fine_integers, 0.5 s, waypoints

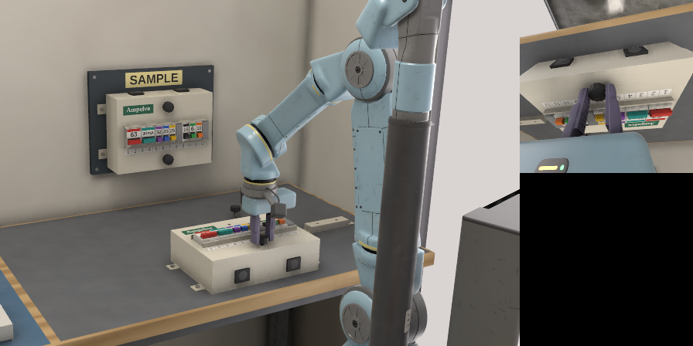R 380 -44 89, 0 0 -100, 22 98 0, 23. Base. Camera -511 980 621, 63 -72 -28, -75 -66 4
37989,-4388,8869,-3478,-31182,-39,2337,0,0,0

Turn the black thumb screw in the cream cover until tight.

38890,-5137,8861,-17992,-25699,-12,1864,0,5,1
